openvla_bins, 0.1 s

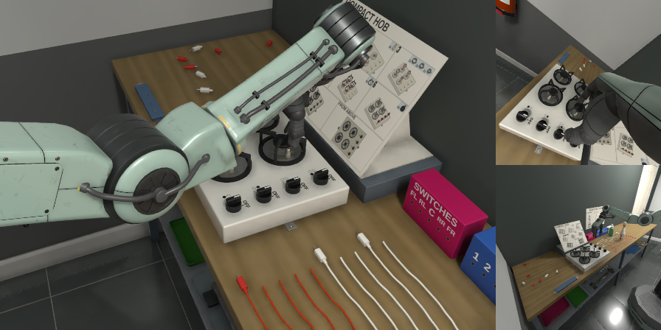R 66 -74 917, -2 76 65, -35 -61 71, 45, tips 20 12 149, 19 101 150, 8 52 89, -13 49 80. Base. Camera 1559, 1 -77 -64

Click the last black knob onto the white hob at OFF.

129 127 128 128 129 128 101 128 128 128 128 128 128 128 128 128 128 128 128 128 128 128
